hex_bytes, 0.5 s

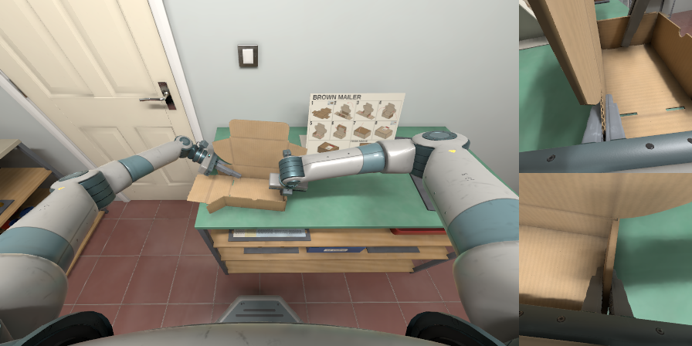R 104 646 438, 4 94 35, 99 -1 -11, 10. L -96 647 535, 83 56 -9, -10 -1 -99, 3. Base. Head 0 50. Camera 666, 0 77 64, 100 0 0

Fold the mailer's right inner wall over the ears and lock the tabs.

83C80376D8057F7809FFF7FA7FA801800800800FFF800800800800800
